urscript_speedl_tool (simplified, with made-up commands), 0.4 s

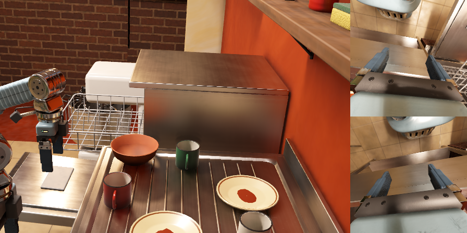R -328 589 657, 0 100 0, 1 0 100, 94. L -317 576 999, 0 100 0, 1 0 100, 94. Camera 1529, 2 39 92, 100 -5 0

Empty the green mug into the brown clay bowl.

right: speedl(in_tool([0.000, 0.000, 0.000, 0.00, 0.00, 0.00]), a=5)
right: rq_move(0)
left: speedl(in_tool([-0.020, 0.002, -0.003, 0.01, -0.06, -0.04]), a=5)
left: rq_move(0)
